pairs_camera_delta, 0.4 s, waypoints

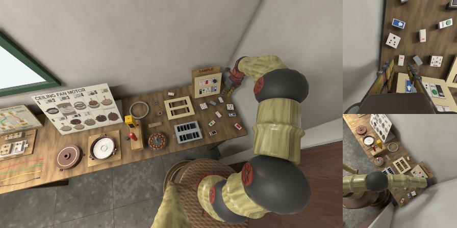R 382 -141 959, 1 42 91, -90 39 -17, 38. Camera 915, 0 -42 -91

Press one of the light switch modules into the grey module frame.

position x=-4 y=+4 z=+8 rotation rx=+0.3 ry=+3.8 rz=+9.1
